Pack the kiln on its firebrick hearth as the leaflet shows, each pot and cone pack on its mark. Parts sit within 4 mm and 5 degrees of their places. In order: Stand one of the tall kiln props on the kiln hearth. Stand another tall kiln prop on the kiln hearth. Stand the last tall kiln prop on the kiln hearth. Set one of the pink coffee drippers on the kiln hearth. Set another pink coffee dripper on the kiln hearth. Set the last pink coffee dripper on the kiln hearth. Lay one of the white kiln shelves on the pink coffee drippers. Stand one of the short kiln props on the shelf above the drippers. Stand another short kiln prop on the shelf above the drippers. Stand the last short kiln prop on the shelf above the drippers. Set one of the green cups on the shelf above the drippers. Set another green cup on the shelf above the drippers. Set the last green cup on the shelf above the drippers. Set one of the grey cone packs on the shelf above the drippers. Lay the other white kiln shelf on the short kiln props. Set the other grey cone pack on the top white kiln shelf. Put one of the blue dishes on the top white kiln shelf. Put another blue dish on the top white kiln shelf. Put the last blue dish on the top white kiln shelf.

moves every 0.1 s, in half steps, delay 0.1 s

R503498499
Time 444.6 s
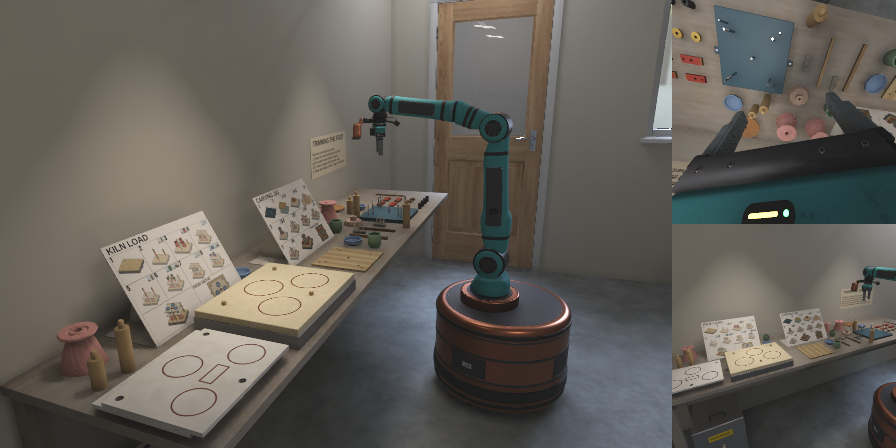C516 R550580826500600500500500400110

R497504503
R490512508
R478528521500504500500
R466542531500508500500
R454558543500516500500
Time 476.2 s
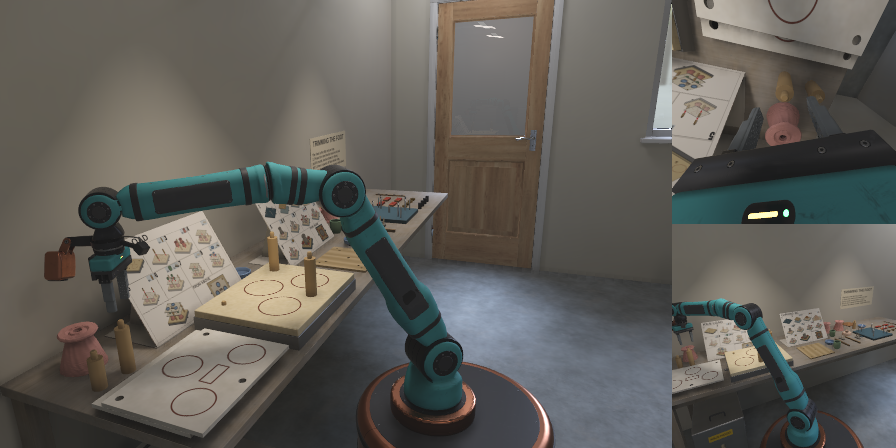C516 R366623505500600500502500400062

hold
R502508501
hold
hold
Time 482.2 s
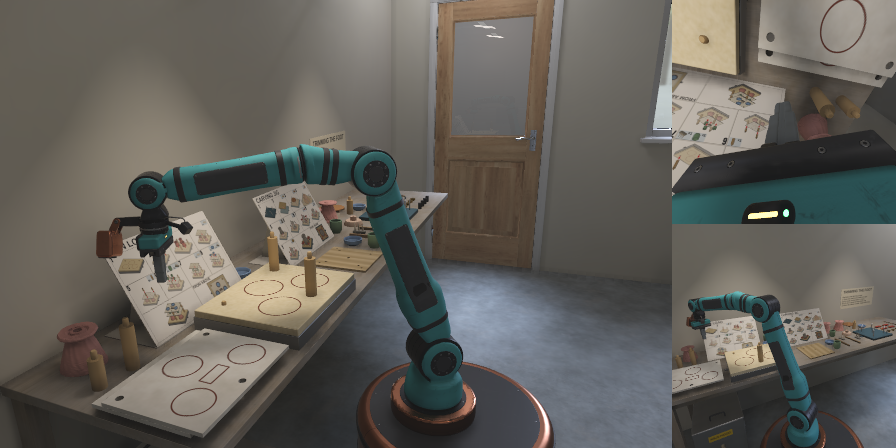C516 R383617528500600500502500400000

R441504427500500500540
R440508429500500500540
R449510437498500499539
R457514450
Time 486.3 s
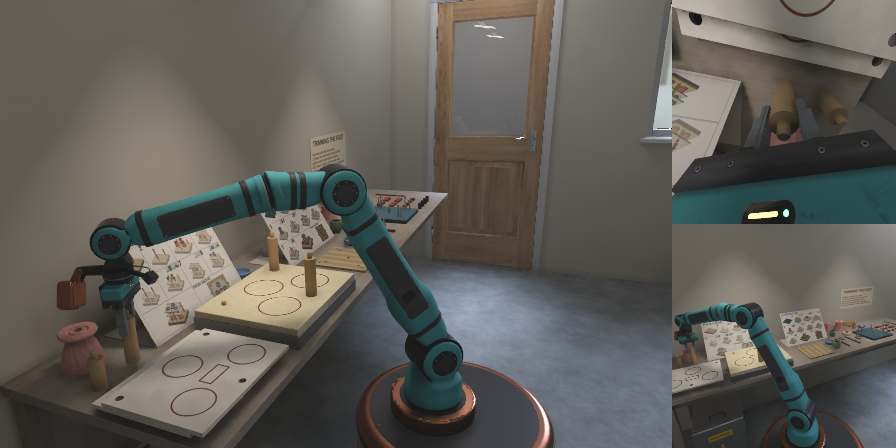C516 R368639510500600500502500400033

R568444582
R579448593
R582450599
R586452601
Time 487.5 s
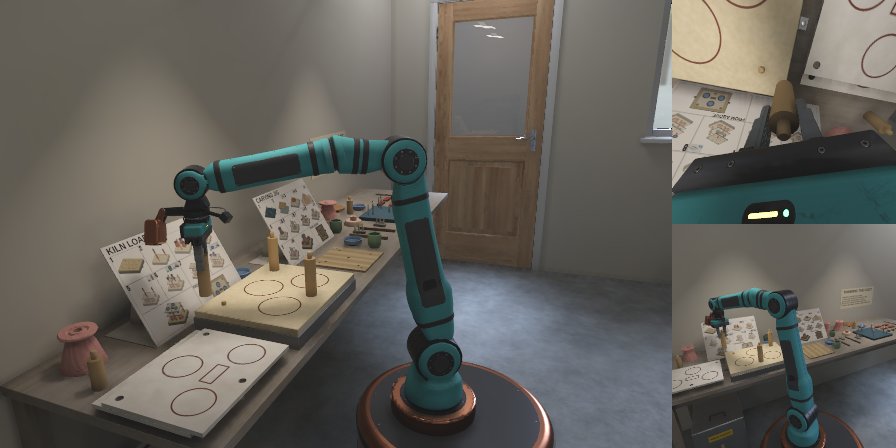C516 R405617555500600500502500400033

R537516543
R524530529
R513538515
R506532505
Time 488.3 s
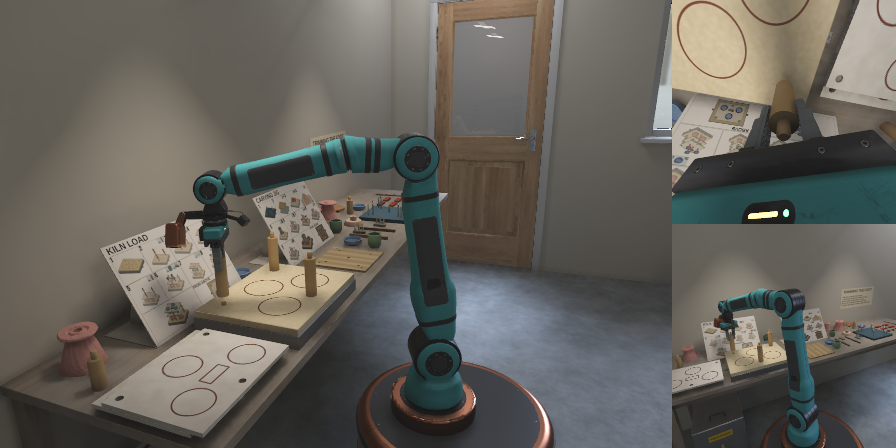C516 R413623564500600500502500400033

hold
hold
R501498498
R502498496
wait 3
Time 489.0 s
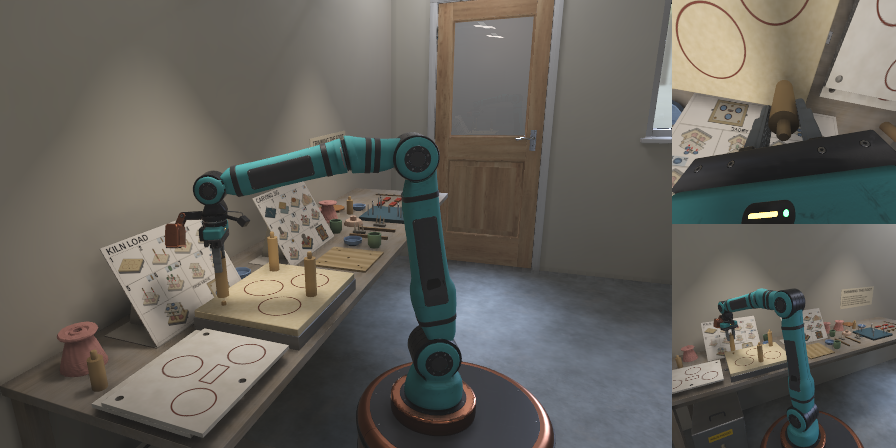C516 R413623564500600500502500400033

R502504501
R502514501
R502522501
R502524501
R502520501
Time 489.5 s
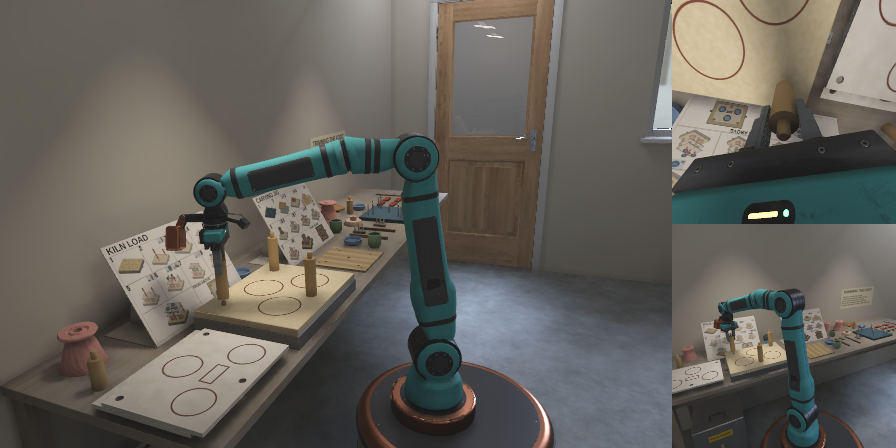C516 R413626564500600500502500400033

R502518501
R502514501
R502512501
hold
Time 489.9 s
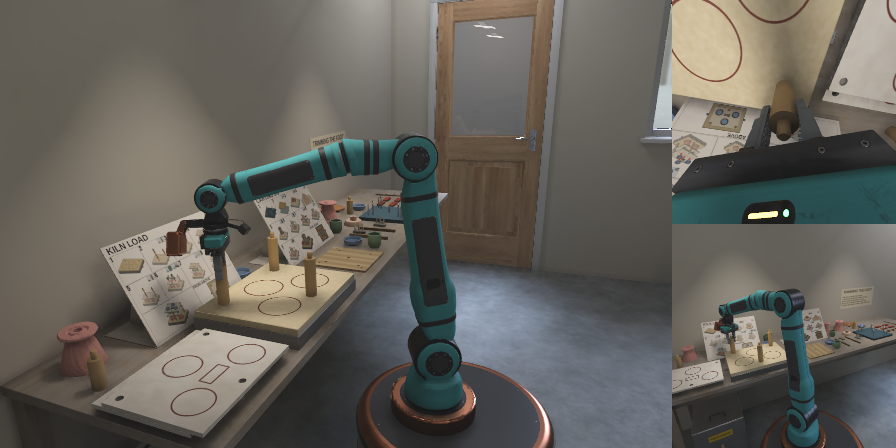C516 R413629564500600500502500400033

R502502501500498500518
hold
hold
hold
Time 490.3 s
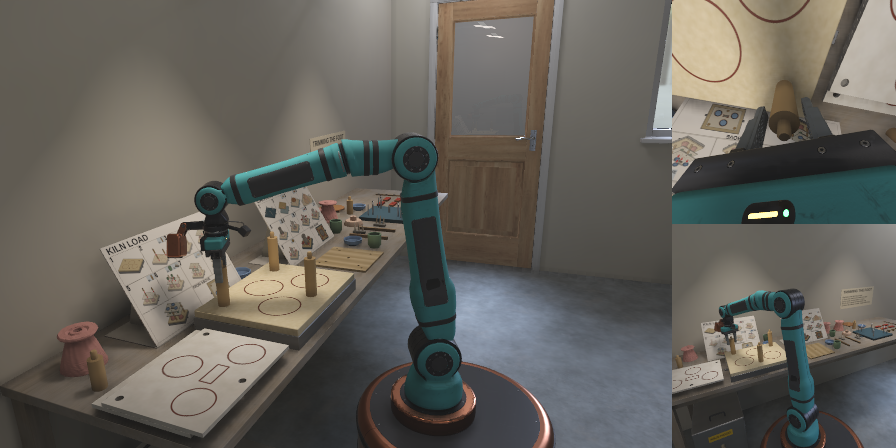C516 R413630564500600500503500400051

hold
hold
R503484499
R503466499
R503440499
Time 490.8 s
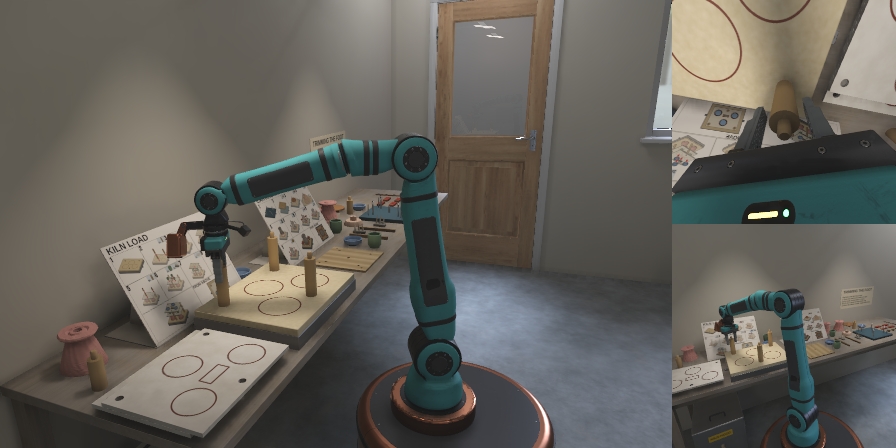C516 R413630564500600500503500400051

R500422500
R499412497
R494408493
R482422481
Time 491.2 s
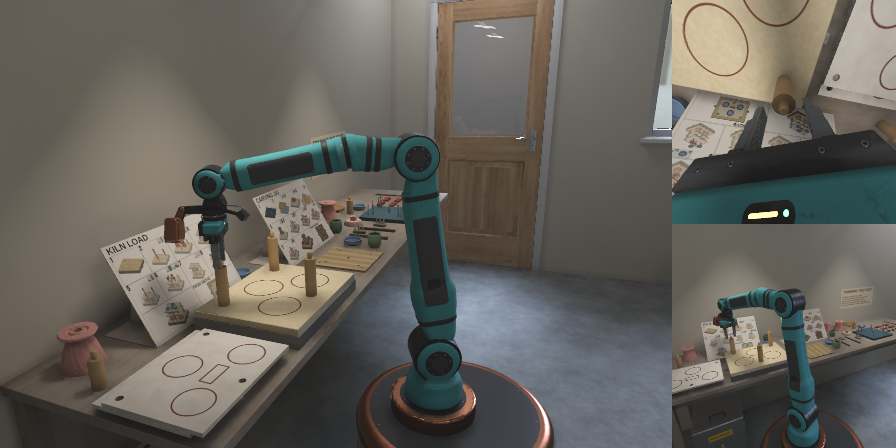C516 R412617563500600500503500400051

R466442465500496500500
R442472443500492500500
R424492426500486500540
R411504411500480500540
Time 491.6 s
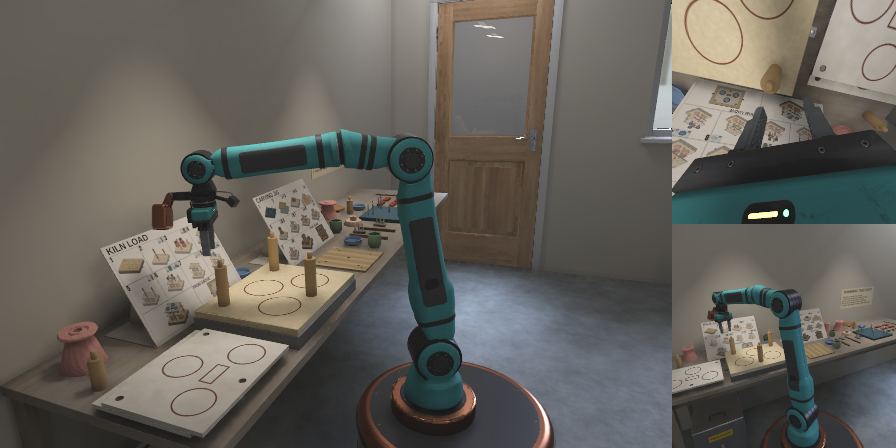C516 R406608557500600500506500400051

R402508405500476500540
R400510400499472502529
R400512400497470501500
R400512402497468501500
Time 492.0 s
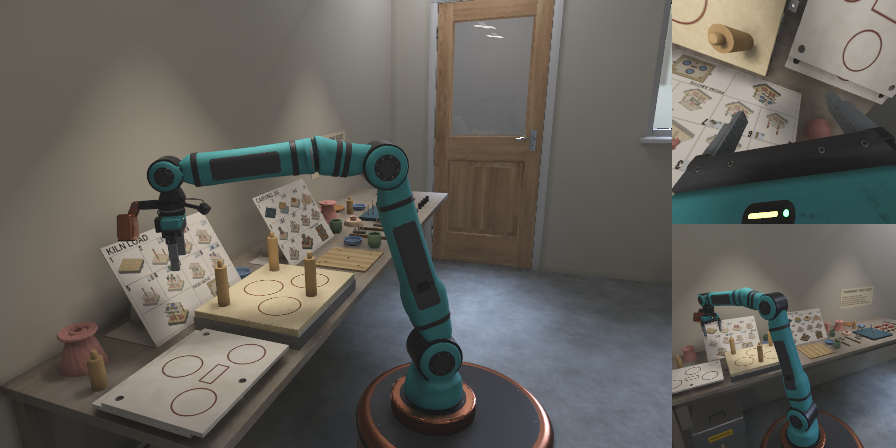C516 R389610541500600501520501402110

R399514404500468500500
R395518406500468500500
R393524412499468502500
R389530425497470501500
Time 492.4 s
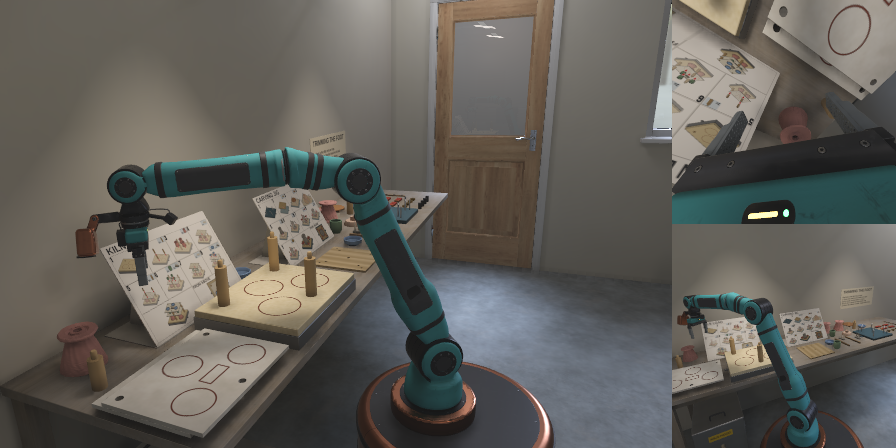C516 R372613525500600501538500407110

R382536440499470502500
R378542458500472500500
R377548471500474500500
R388552485500480500500
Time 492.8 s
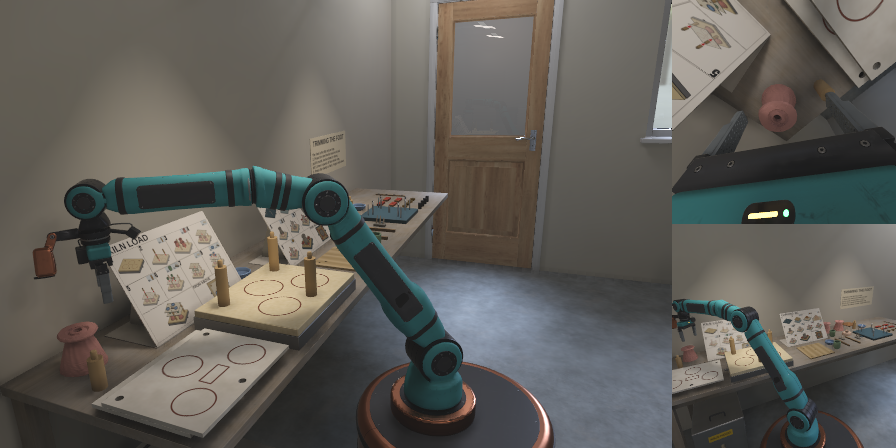C516 R352619514500600501553500415110

R406556495499486502500
R434558501499492502500
R460558502
R481550502
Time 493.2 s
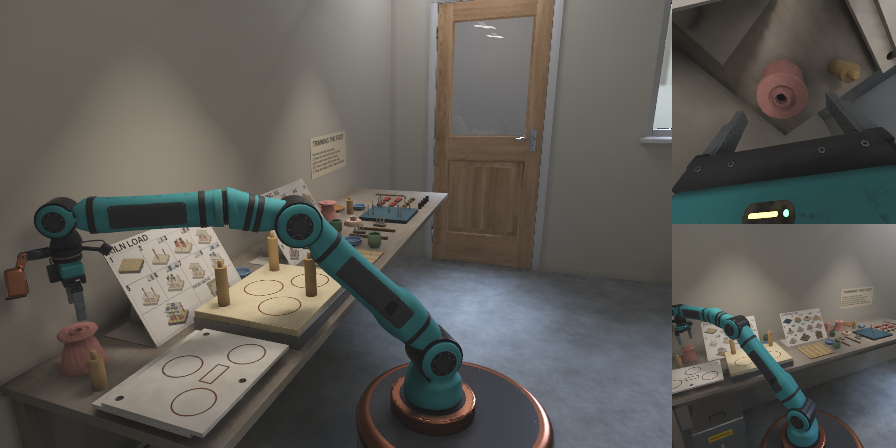C516 R336629513500600500560500420110

R493538501
R499520502
hold
hold
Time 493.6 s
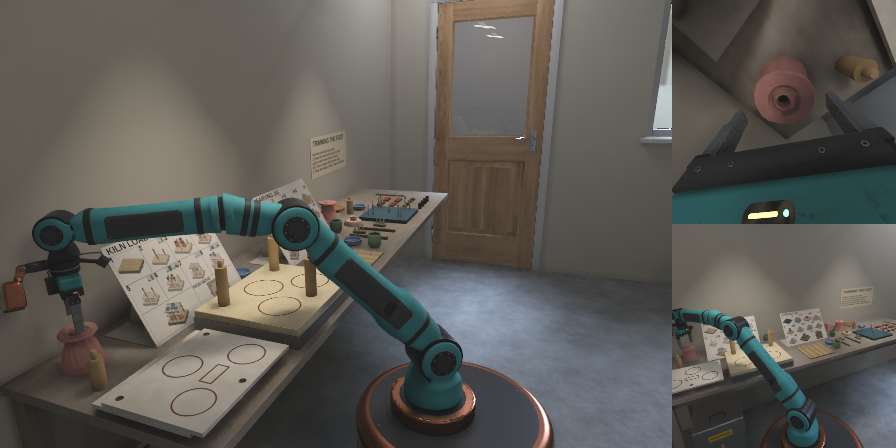C516 R335636513500600500560500420110

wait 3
R503496503
hold
hold
R502510505
R502524505
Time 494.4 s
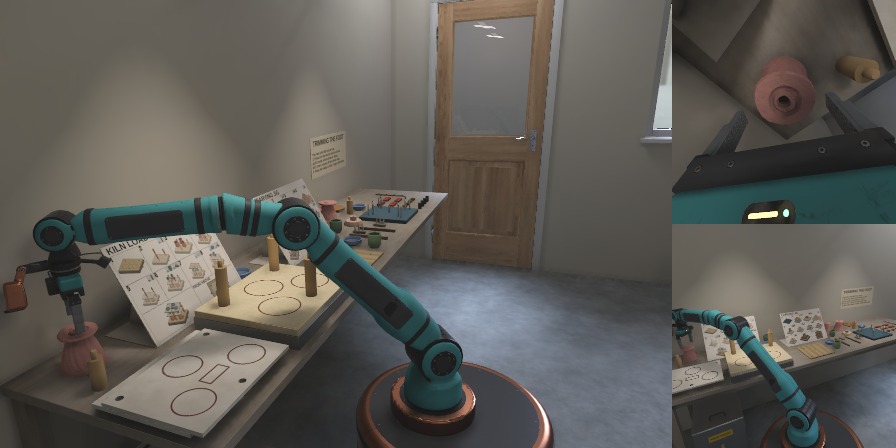C516 R335636513500600500560500420110

R502542505
R503550503
R501548503
R502536501
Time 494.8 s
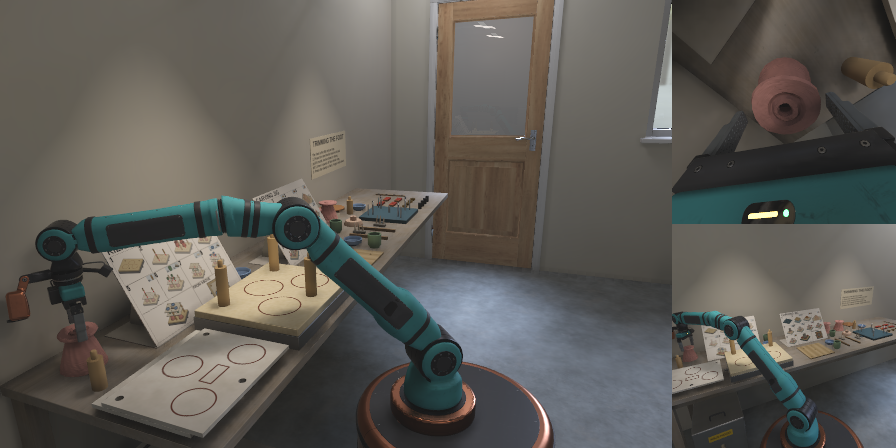C516 R335643513500600500560500420110

R502520501
hold
hold
hold
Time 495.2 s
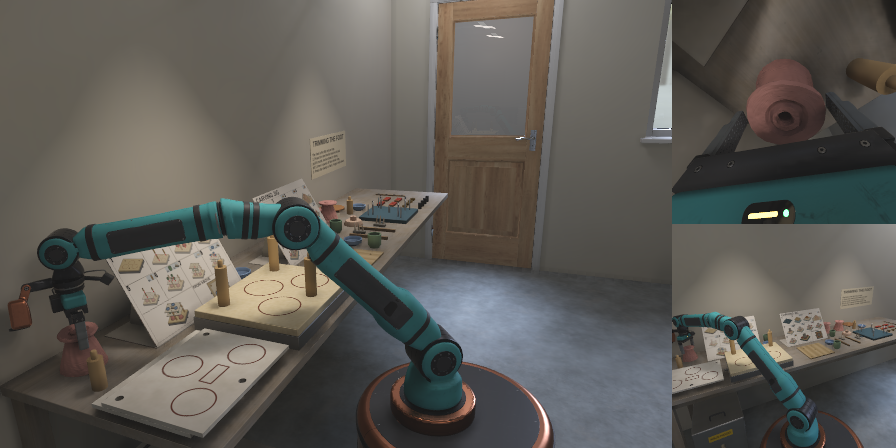C516 R335647513500600500560500420110

R501496503498500499460
R501496503498500499460
R501498503500500500460
R501498503500500500490
R502498501500500500490
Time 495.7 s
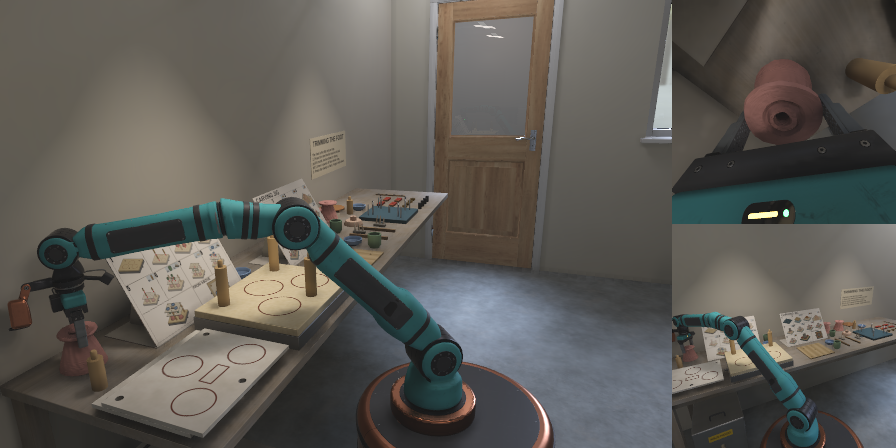C516 R335647513500600500560500420091

R501498503500500500490
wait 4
R501484503
R504466502
R515442500
